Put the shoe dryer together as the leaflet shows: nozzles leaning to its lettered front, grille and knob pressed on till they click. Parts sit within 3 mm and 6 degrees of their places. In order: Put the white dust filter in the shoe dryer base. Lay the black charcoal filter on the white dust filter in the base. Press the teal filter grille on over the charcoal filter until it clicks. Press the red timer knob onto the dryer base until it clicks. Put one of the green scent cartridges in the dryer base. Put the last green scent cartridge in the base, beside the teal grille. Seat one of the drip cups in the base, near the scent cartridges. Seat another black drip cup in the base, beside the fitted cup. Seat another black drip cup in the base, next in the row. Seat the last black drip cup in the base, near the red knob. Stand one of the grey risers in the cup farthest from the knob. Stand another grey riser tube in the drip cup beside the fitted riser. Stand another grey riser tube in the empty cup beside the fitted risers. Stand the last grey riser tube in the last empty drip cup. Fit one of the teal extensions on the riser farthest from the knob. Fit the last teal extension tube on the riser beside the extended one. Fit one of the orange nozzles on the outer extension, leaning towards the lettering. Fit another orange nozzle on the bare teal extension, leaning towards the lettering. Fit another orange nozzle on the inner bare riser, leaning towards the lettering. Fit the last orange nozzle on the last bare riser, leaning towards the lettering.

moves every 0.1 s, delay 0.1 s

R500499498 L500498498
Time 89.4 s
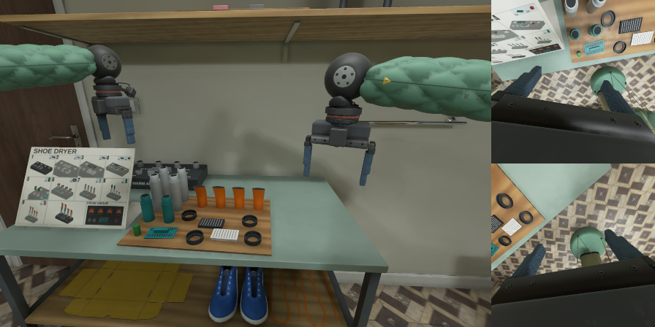C520 R552550363500600500588500453110e649513284 L403539412500600500588500453110e336503306 E528519

E509503
E533510
R501498499 E567520
E600531
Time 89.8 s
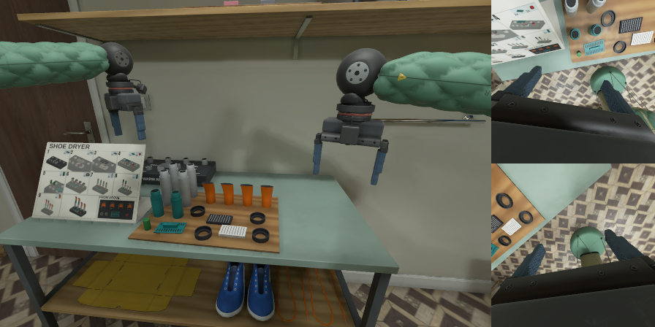C522 R567549356500600500582500443110e654512267 L425538422500600500582500443110e347502324 E534521

E622538
E630540
E623538
E599530
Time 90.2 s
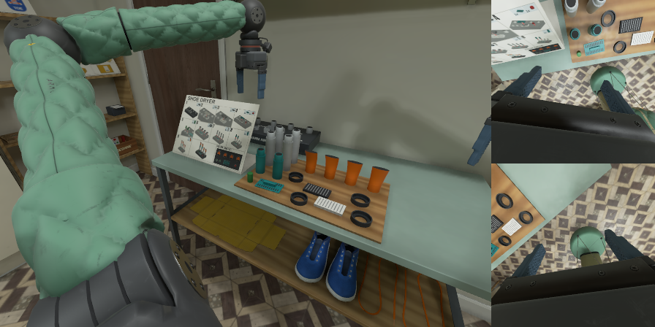C531 R623546305500600500542500409110e653509184 L533535433500600500542500409110e416498388 E565530

E564520
hold
hold
hold
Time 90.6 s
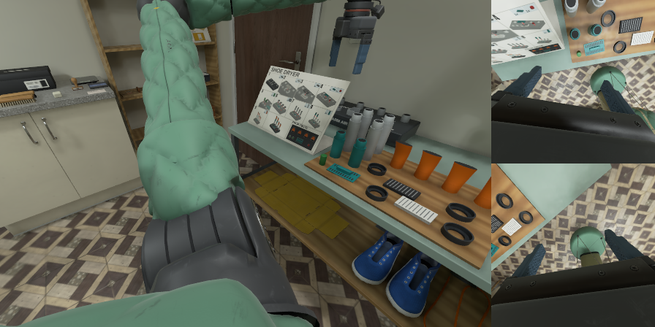C535 R636544277500600500521500402110e640507152 L577533421500600500521500402110e453497403 E577534

hold
hold
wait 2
B500502501
B501505503
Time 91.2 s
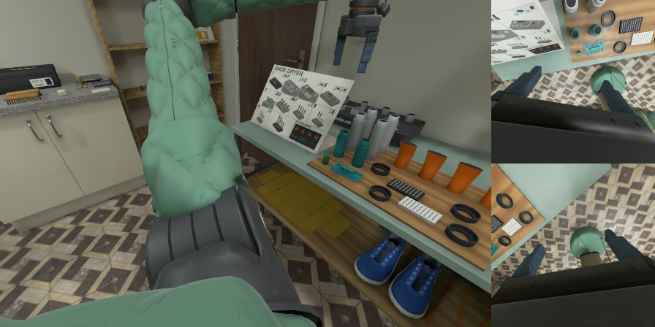C535 R637544276500600500521500402110e639507151 L578533421500600500521500402110e454497404 E577534

B502509505
B502513507
B503517509
B503521512
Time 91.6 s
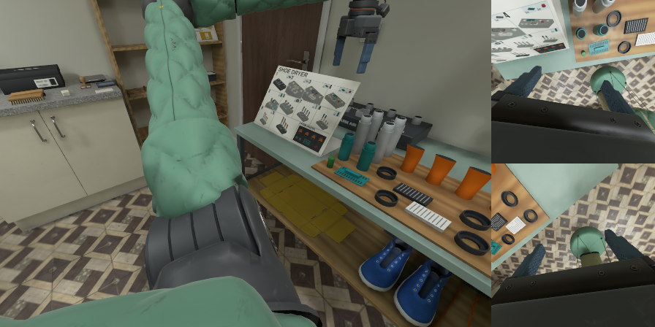C535 R637544277500600500521500402110e639507150 L578533421500600500521500402110e454497403 E577534

B504525514
B505529516
B505533518
B505536520
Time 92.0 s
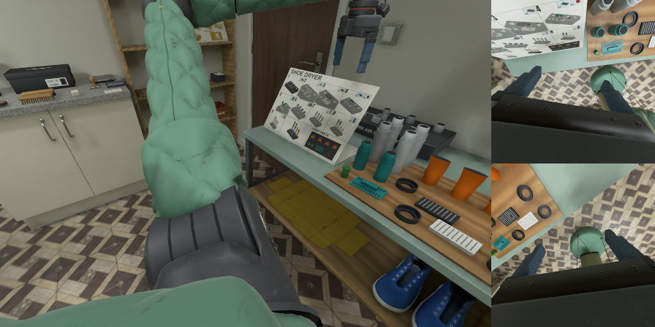C535 R637544277500600500521500402110e639507149 L578533421500600500521500402110e455497402 E577534

B506539521
B506542523
B506545525
B507547526
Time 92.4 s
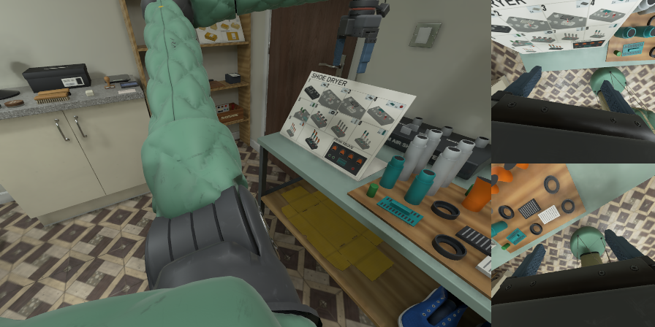C535 R637544276500600500521500402110e639507151 L578533421500600500521500402110e453497404 E577534

B507549527
B507550528
L499498498 B507552529
B508555530
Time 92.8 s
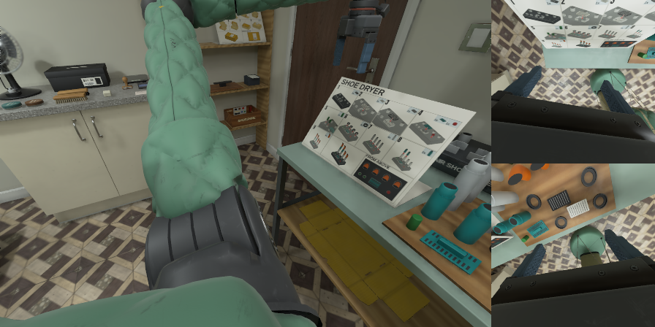C535 R637544276500600500521500402110e639507151 L578533421500600500521500402110e453497404 E577534

B508555530
B508555530
B508554529
B508556531
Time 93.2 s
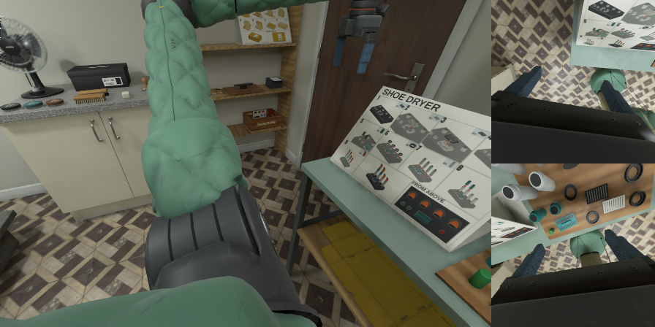C535 R637544276500600500521500402110e639507151 L578533421500600500521500402110e453497403 E577534

B507553530
B507553530
B507552528
B508552528
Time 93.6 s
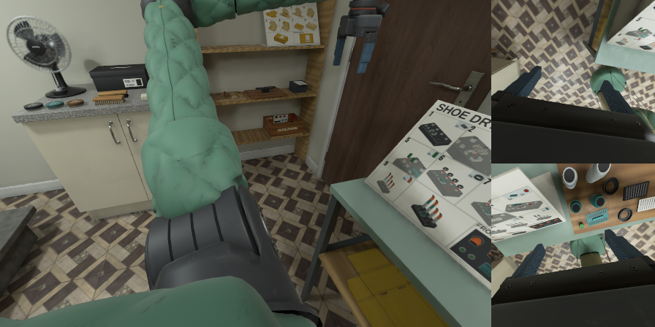C535 R637544276500600500521500402110e639507151 L578533421500600500521500402110e454497403 E577534

B507550527
B507548526
B507545525
B506542524
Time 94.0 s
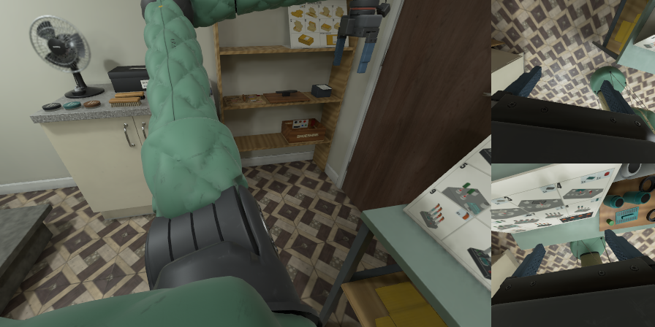C535 R637544276500600500521500402110e639507150 L578533421500600500521500402110e454497403 E577534

B505539522
B505537520
B505533518
B505529516
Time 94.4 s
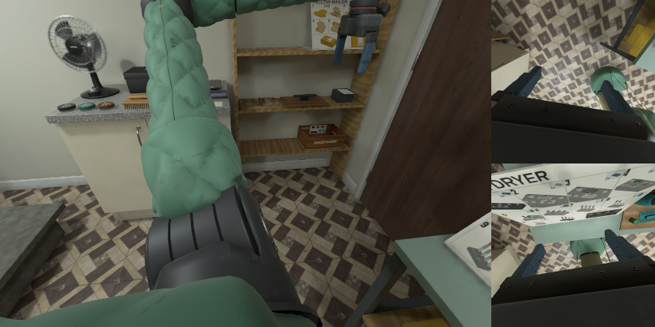C535 R637544276500600500521500402110e639507150 L578533420500600499521500402110e454497403 E577534

B504526515
B503522512
B503519510
B502513507
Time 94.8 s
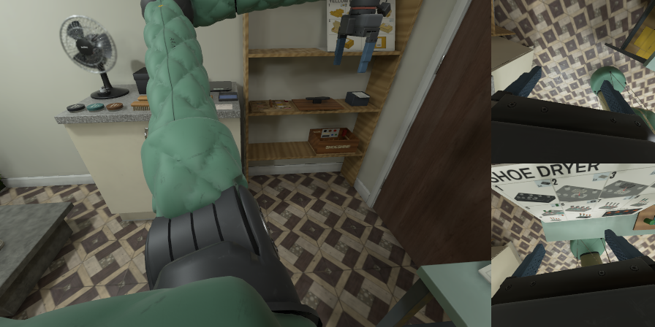C535 R637544276500600500521500402110e639507149 L578533420500600500521500402110e454497402 E577534

B502510506
B501506503
hold
hold
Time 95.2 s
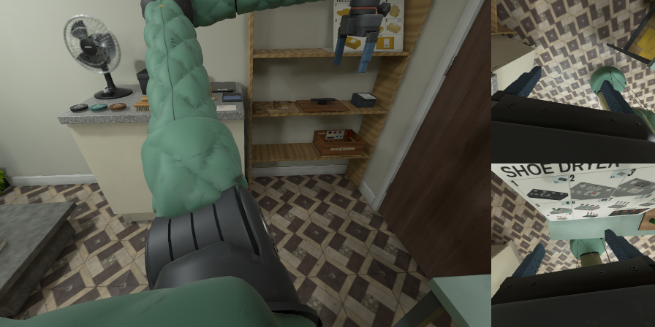C535 R637544276500600500521500402110e639507150 L578533420500600500521500402110e454497403 E577534

hold
R499497500 L499497500
R499492500e502496506 L499493500e507495503
R499486499e502489505 L499487499e506488503
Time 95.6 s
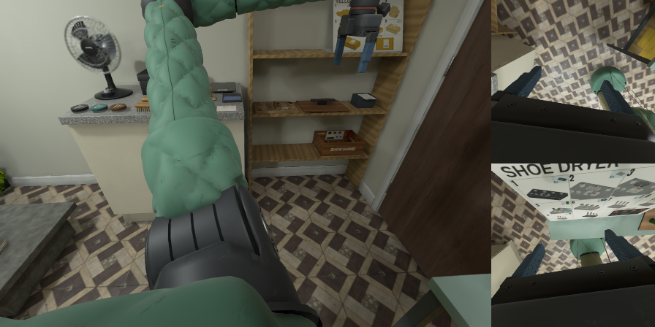C535 R637544276500600500521500402110e639507151 L578533421500600500521500402110e454497403 E577534

R499481498e502484505 L498480498e506482502
R499478498e501483505 L498476498e507480502
R499473498e501480506 L499472498e508478501
R499473499e501480506 L499473499e508478502
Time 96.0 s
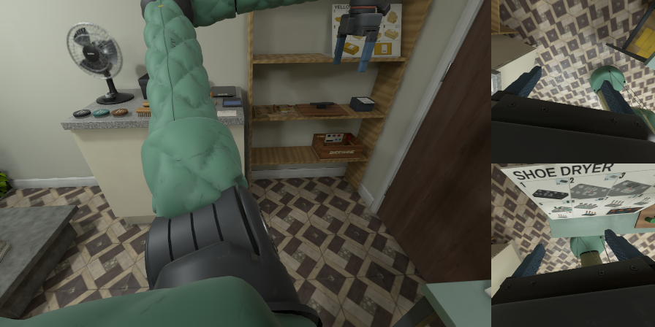C535 R637543276500600500521500402110e639508151 L578532421500600500521500402110e454498403 E577534

R499476499e502481506 L499476499e507479502
R499478499e502482506 L499479499e507479502
R499478499e502482506 L499478499e507479502
R499478499e502481506 L499477498e507479502
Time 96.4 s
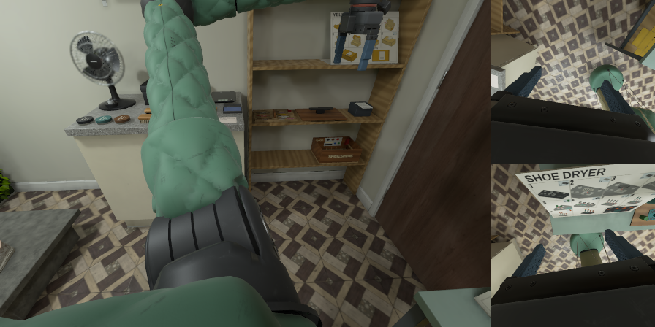C535 R637542276500600500521500402110e639507151 L578531421500600500521500402110e454496403 E577534

R499477498e501480505 L499476498e507478502
R499479498e502482505 L498479498e507481502
R499479499e502483506 L498479499e507481503
R499479499e502483506 L499479499e507480503
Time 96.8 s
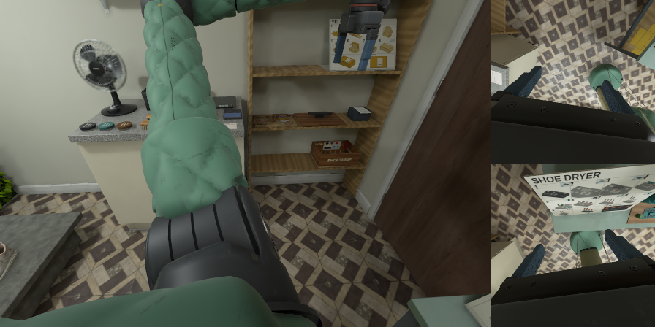C535 R637542276500600500521500402110e639507151 L578531421500600500521500402110e454497403 E577534

R499479499e502482506 L499478498e507479502
R499478498e502482505 L499477498e507479502
R499478498e502482506 L499477498e507480502
R499477498e502482506 L499477498e507480502
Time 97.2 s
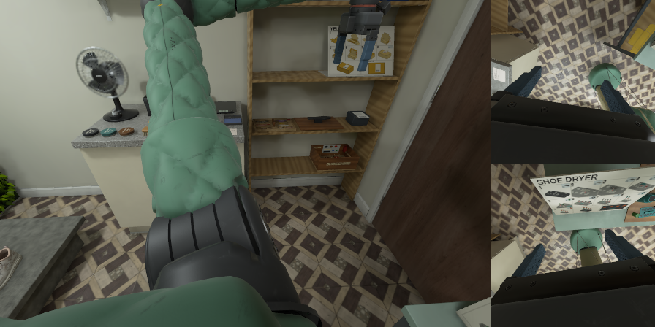C535 R636543276500600500521500402110e639508151 L578532421500600500521500402110e454497403 E577534

R499479499e502483506 L498478498e507480503
R499477499e502481506 L499477499e507479503
R499478498e502481506 L499478499e507479503
R499482498e502482505 L499481498e507480503
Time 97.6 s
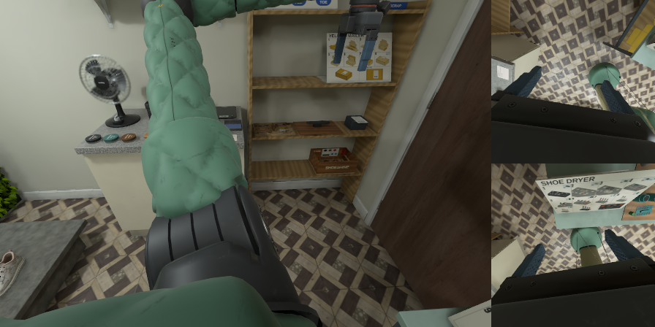C535 R636543276500600500521500402110e639508151 L578532421500600500521500402110e453498403 E577534

R499488498e502488505 L498487498e507485503
R499493498 L499493498
hold
L499497499
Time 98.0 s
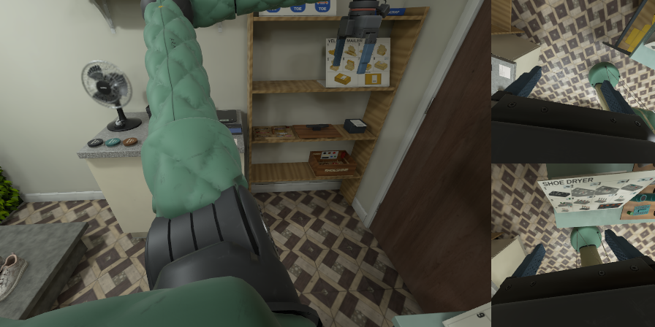C535 R637544276500600500521500402110e639507151 L578533421500600500521500402110e454497403 E577534

hold
hold
hold
E492500
E474499
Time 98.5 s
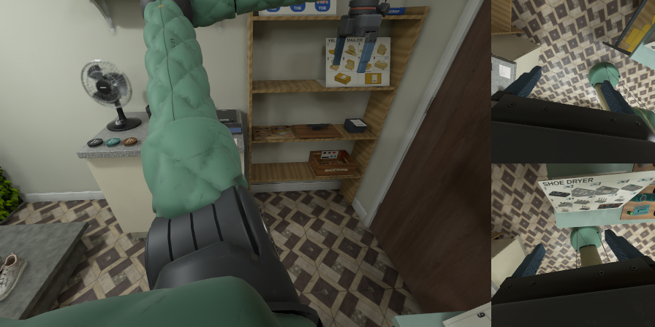C535 R636544276500600500521500402110e639507150 L578533421500600500521500402110e453497403 E577534

E448499
E420499
E392498
E369498
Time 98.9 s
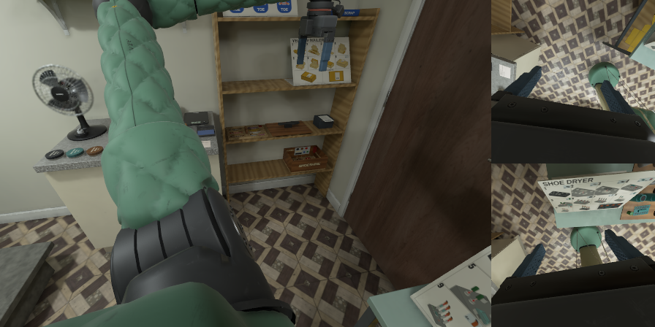C535 R622544306500600500543500410110e653507185 L531533434500600500543500410110e414497387 E564534

E349498
E336498
E330497
E328497
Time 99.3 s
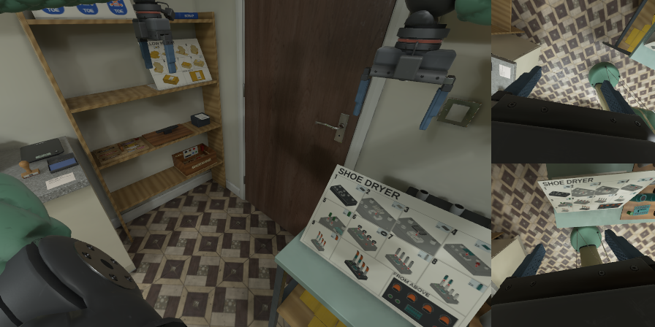C535 R563544359500600500584500445110e653507272 L419533420500600500584500445110e343497319 E532534

E335497
E348498
E365498
E387498
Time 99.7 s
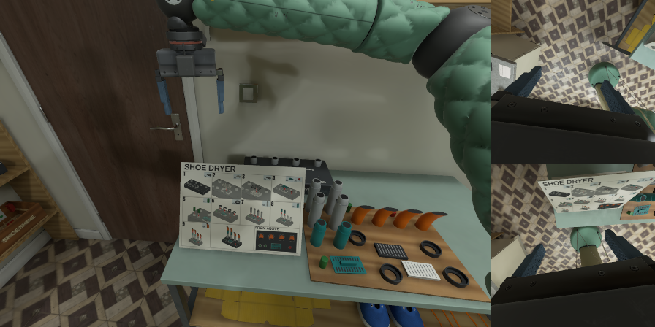C534 R450544365500600500598500522110e575508369 L306533305500600500598500522110e325497180 E487533

E414499
E446499
hold
hold
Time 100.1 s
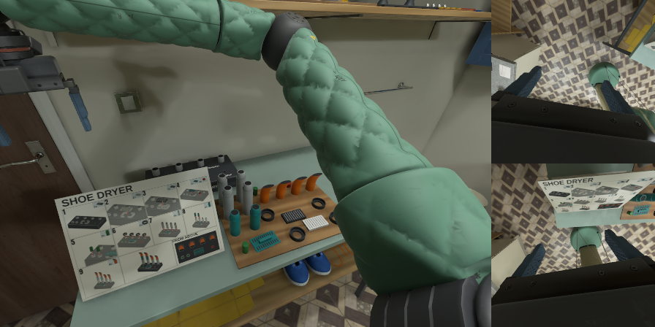C533 R406545340500600500584500554110e523508387 L291534234500600500584500554110e352498124 E467533

hold
hold
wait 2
R503498500
R509496502
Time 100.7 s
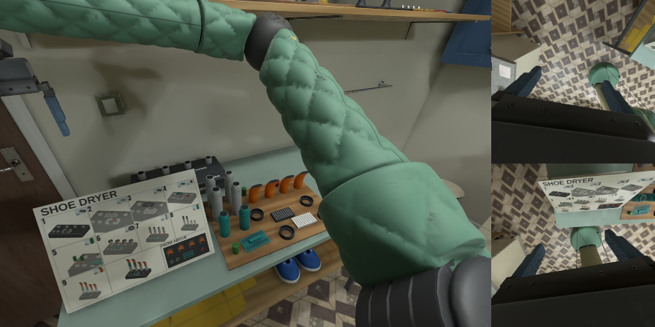C533 R402545337500600500582500557110e517508387 L291534226500600500582500557110e356498119 E465533

R517496506500501500460
R530503511500505500460
R541512515500509500460e535508511
R550520519500512500475e545512513
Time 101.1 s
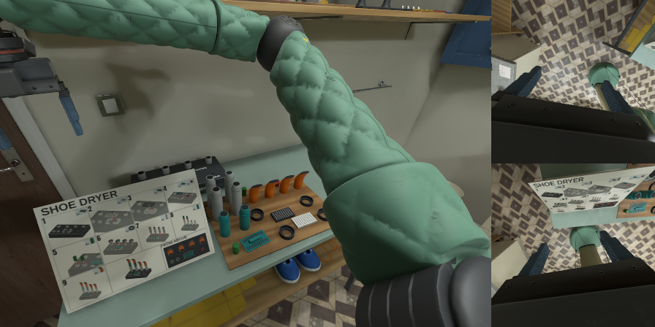C533 R414547341500600500586500551072e529510391 L292534227500600500582500557110e356498119 E465533

R555526520500514500500e552517513
R556530521500516500500e553520510
R555531521500517500500e554520507
R553530520500518500500
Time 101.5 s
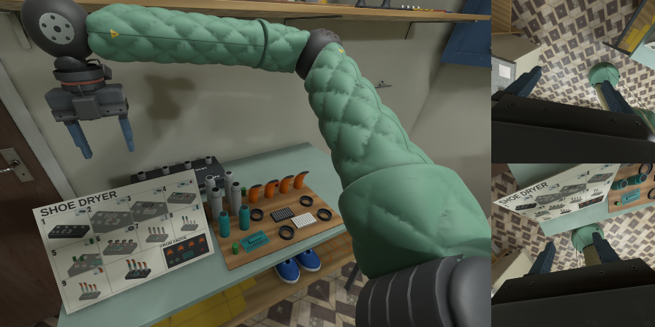C533 R436560350500600500595500530069e554517394 L291534226500600500582500557110e355498118 E465533

R553530519500519499500
R554531520500519499500e555523499
R553531520500519500500e556521495
R553531520500520500500e556525493
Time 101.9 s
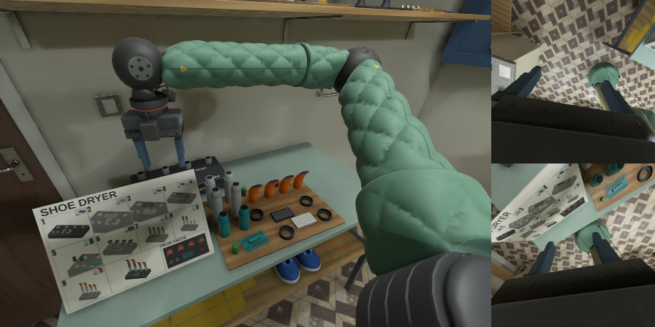C533 R456572357500600500600500505069e574524394 L291534226500600500582500557110e355498118 E465533

R553532520500521500500e556524489
R554533521500521500500
R554531520500521500500
R553531520500521499500
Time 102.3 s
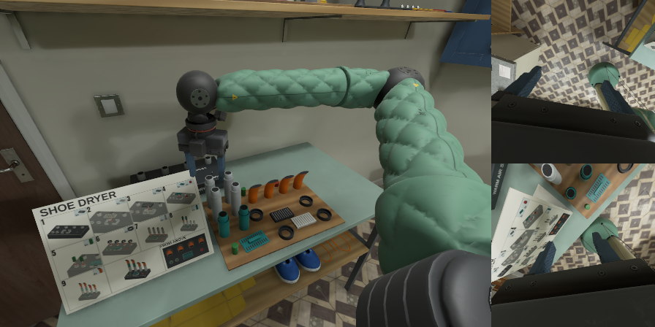C533 R478586366500600500597500474069e600535388 L290534226500600500582500557110e355498118 E465533

R554533520500521499500e553524475
R554533520500521500500e552524471
R553532520500520500500e552522468
R553532521500520500500
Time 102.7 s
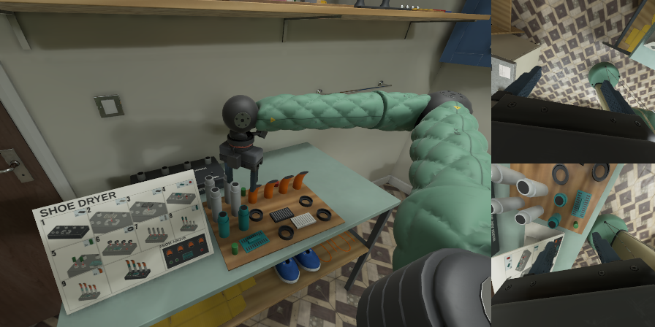C533 R504603375500600500582500442069e630548372 L290534226500600500582500557110e354498118 E465533

R554532521500520500500
R552531520501518500500
R553535520501518500500
R552535520500517500500
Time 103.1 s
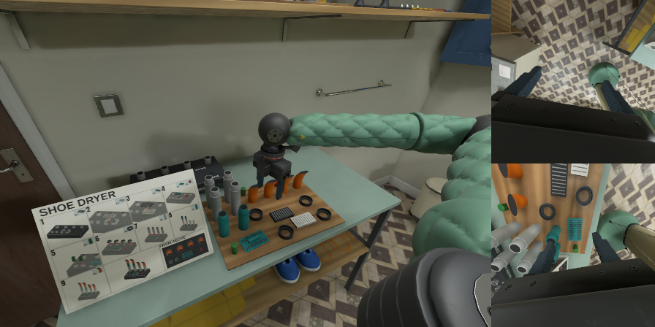C533 R526617384500600500562500422069e649557355 L290533227500600500582500557110e354498119 E465533

R551535519500516499500
R549536518501514499500
R547536518501512500500
R541535515500510500500
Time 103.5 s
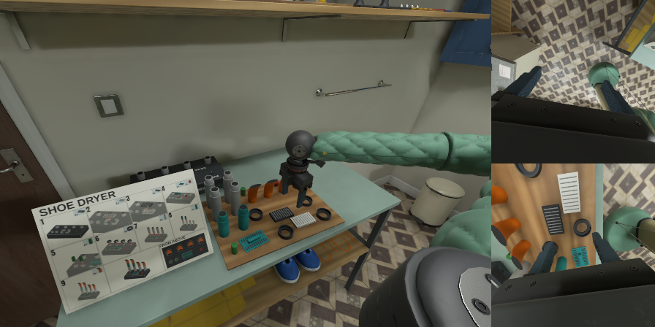C533 R545631391500600500546500411069e658560343 L290533227500600500582500557110e353498119 E465533

R534533513500507500500
R525530510501504500500
R516526506e501503497
R508520502e499503501
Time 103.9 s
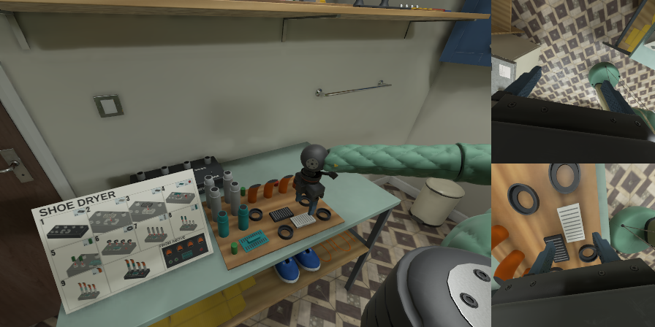C533 R558647397500600500537500407069e664561334 L290533227500600500582500557110e353498119 E465533

R503513500500500500500
R501506499
hold
hold
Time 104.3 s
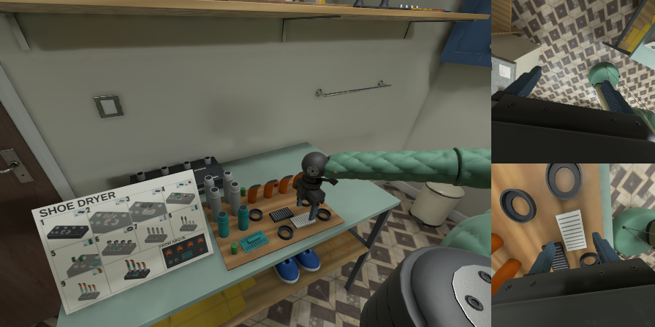C533 R559651397500600500537500407069e663562334 L290534227500600500582500557110e353498119 E465533

hold
hold
L501499499
R500498499
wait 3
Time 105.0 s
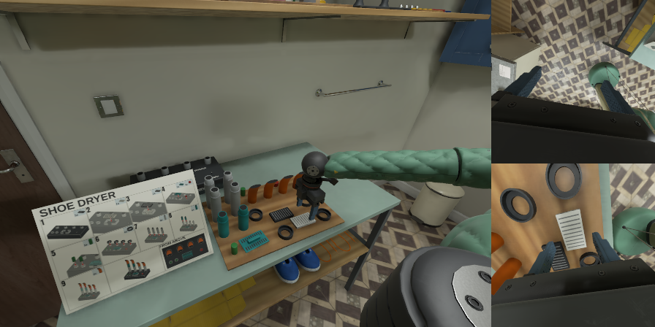C533 R559651397500600500537500407069e664562334 L290534227500600500582500557110e353498119 E465533

R500505499
R500512500
R500518500
R500520500
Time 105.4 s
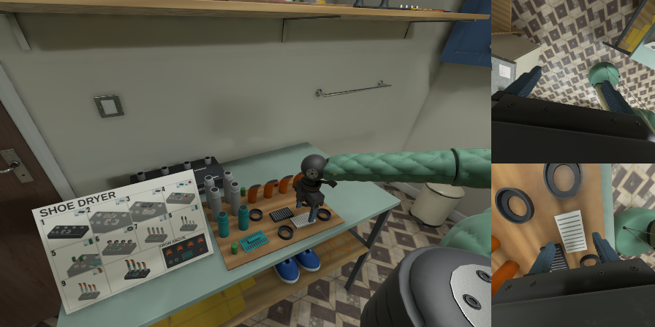C533 R559656397500600500537500407069e662562336 L290534227500600500582500557110e353498119 E465533

R500517499
R501513499
R501508499
R500506499
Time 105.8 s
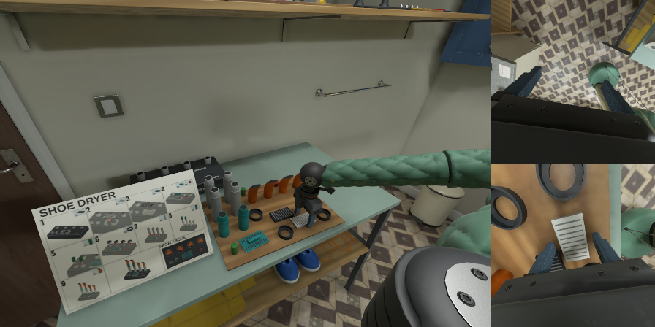C533 R559662397500600500537500407069e661562338 L290534227500600500582500557110e353498119 E465533

R500503499
hold
hold
R500498500500500500469
hold
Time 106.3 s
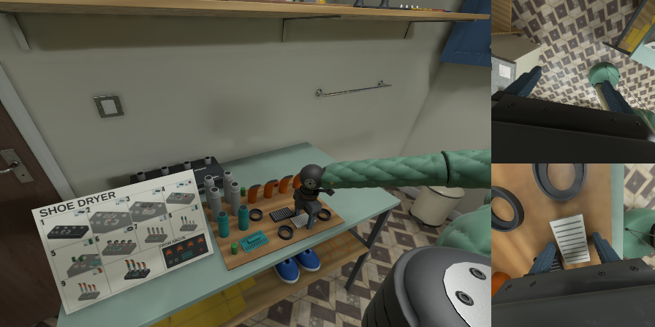C533 R559664397500600500537500407069e661562339 L290534227500600500582500557110e353498119 E465533

R501499499
hold
hold
hold
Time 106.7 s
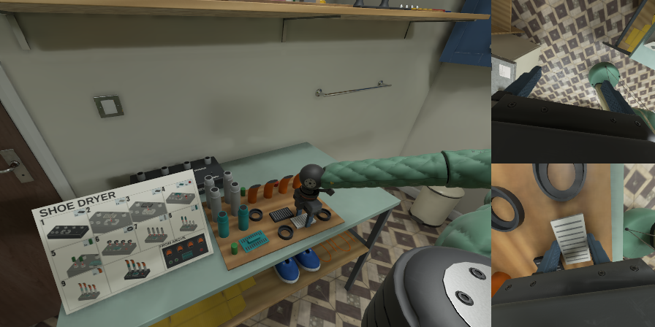C533 R559664397500600500537500407049e661562339 L290534227500600500582500557110e353498119 E465533

R500499500
hold
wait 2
R501495499
R500488499
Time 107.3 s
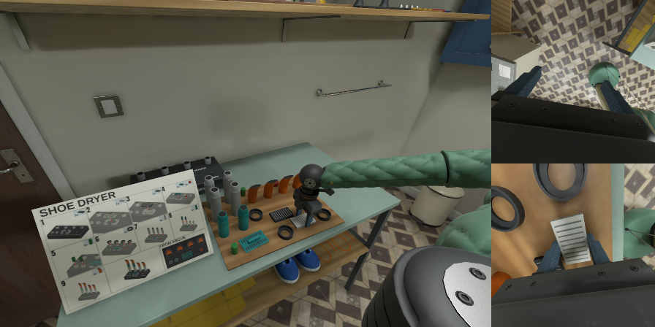C533 R559663397500600500537500407049e661562339 L290534227500600500582500557110e353498119 E465533

R499477500
R498466500
R492454502e501501498
R483445505e495500508
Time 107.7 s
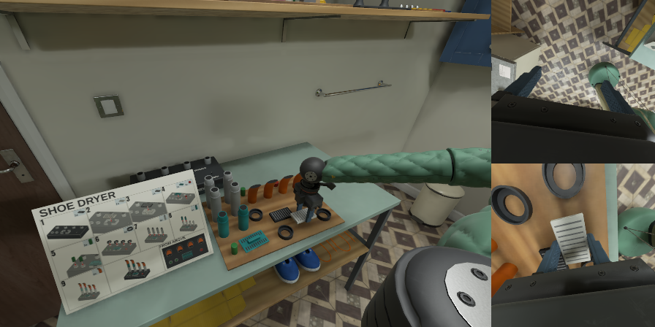C533 R558652397500600500537500407049e663562336 L290534227500600500582500557110e353498119 E465533

R471444510e485498522
R460449514
R451458517
R445465518500499500500
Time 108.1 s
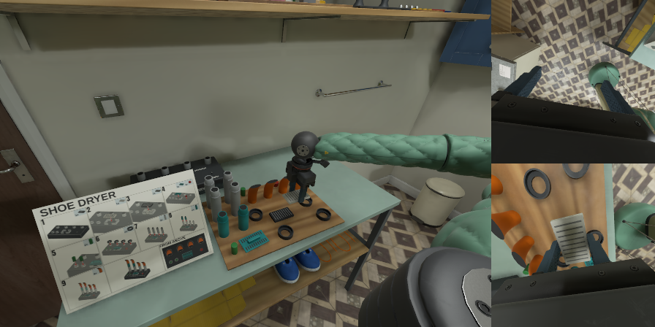C533 R547632401500600500537500407049e657560344 L290534227500600500582500557110e353498120 E465533

R442473519
R441480520501499500500e448484550
R440486520
R438489521500499500500
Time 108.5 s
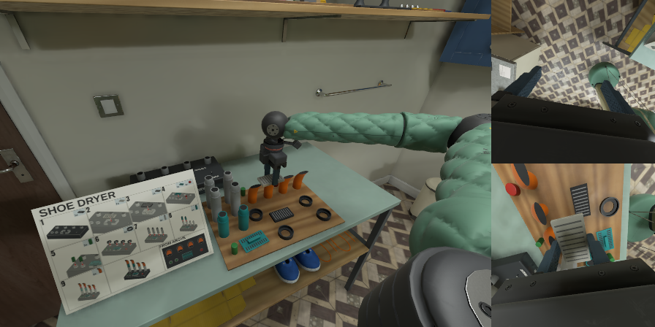C533 R519620411501600500539500408049e634553369 L290534227500600500582500557110e354498119 E465533

R438494520500499501500
R437496521501498501500e438490538
R437497522e434488535
R438497522
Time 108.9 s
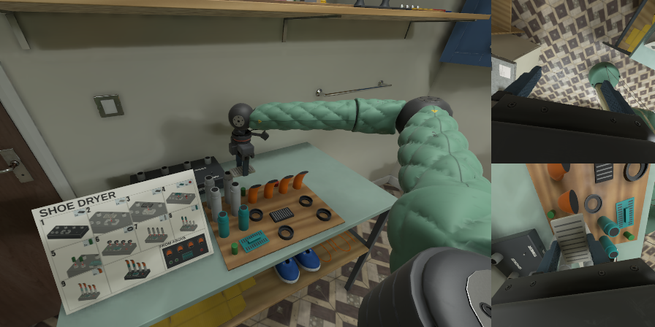C533 R495618419501600500540499408049e615550382 L290534226500600500582500557110e354498118 E465533

R439498521500499501500
R440500521
R439504521501499501500
R440508522501499500500e431501516
